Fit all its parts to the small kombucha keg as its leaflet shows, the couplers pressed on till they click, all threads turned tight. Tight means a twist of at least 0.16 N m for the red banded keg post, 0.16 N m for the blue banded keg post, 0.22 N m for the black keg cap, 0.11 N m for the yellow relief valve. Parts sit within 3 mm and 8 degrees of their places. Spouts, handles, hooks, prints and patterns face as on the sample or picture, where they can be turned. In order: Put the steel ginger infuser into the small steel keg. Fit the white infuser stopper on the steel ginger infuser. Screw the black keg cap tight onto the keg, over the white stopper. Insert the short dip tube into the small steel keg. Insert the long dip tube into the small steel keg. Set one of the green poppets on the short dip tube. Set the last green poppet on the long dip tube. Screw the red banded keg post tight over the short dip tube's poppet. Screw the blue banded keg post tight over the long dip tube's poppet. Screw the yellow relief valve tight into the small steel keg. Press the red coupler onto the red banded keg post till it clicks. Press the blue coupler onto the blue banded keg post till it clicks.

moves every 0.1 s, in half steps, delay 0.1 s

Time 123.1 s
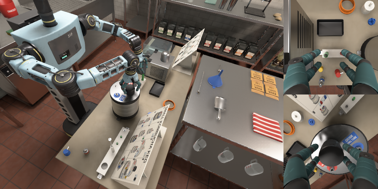C551 R493665394500600500406500466058t519463631i519537631m481538631r481463632e427614353 L514682461531594485457500410050t519533631i519468631m481468631r481532631e457646533

R497500499500506500500
R497498499500510500500t500505500i500495500m500495500r500505500
R497498499500514500500t500505500i500495500m500495500r500505500
R497498499500528500500t500504499i500493499m500493499r500507499
R497500499500564500500t500516495i500474492m500474492r500525492
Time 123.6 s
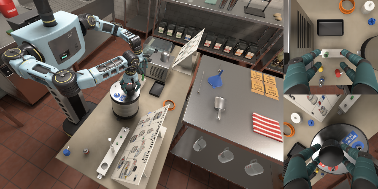C551 R493665394500600500404500471047t519469631i519532631m481533632r481469632e427615354 L514682461531594485457500410050t519533631i519468631m481468631r481532631e457646533

R497500499500602500500t500527490i500459481m500458481r500541481e501496502
R497498499500632500500t500527490i500458480m500457480r500541480
R497498499500642500500t499521493i500464485m500464485r500535485
R497498499500646500500t499516495i500470489m500470489r500529489
R498498501500644500500t499512497i500475492m500475492r500524492
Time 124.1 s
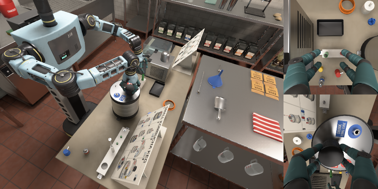C551 R493665394500600500414500550039t520473630i519529631m481529631r481472631e427615353 L514682461531594485457500410050t519533631i519468631m481468631r481532631e457645533

R498498501500644500500t499510498i500479494m500479494r500520494e502500504
R498498501500644500500t499509498i500480494m500480494r500519494
R498498501500646500500m500481495
R500498500500646500500t499511497m500480494r500520494
R500498500500646500500t499513497i500477493m500477493r500524493
